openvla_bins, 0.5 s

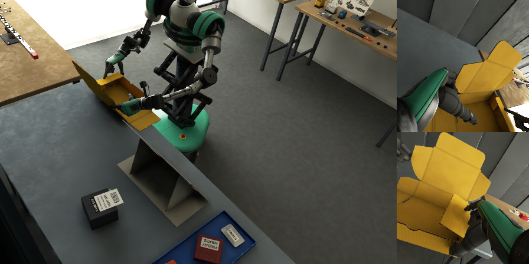R -480 -311 1926, -17 92 35, -69 14 -71, 69, tips 15 -10 122, 16 104 124, 6 44 75, -10 40 66, -21 39 59. L -386 -154 1694, -59 -30 75, 74 -56 36, 71, tips 15 12 123, 15 -104 124, 6 -44 74, -10 -40 66, -21 -39 60. Base. Camera 2059, 12 -71 -70

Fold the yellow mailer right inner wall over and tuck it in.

129 130 128 133 131 122 139 128 128 128 128 128 128 128 128 128 128 128 128 128 128 128 158 105 152 93 108 154 192 128 128 128 128 128 128 128 128 128 128 128 128 128 128 128 128 128 128
